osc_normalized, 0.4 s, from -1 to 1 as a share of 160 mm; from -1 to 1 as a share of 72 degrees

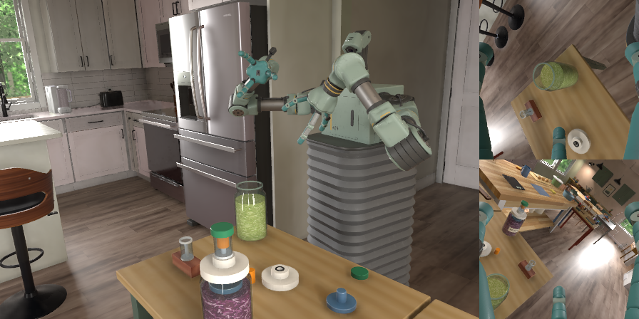R 483 -43 540, 70 71 -7, 71 -69 11, 142, tips 0 -82 147, 71 41 147, -71 41 147. L 406 146 382, 20 -63 -75, -97 -3 -24, 142, tips 0 82 147, 71 -41 147, -71 -41 147. Base. Camera 1136 1136 597, -43 -86 -26, -89 46 -5

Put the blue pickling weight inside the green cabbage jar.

[0.000, 0.000, 0.000, 0.000, 0.000, 0.000, -1.00, 0.000, 0.000, 0.000, 0.000, 0.000, 0.000, 0.000, 0.000, 0.000, 0.087, 0.034, -0.107, 0.173, -0.023, 0.034, -1.00, 0.000, 0.000, 0.000, 0.000, 0.000, 0.000, 0.000, 0.000, 0.000, 0.000, 0.000, 0.000]
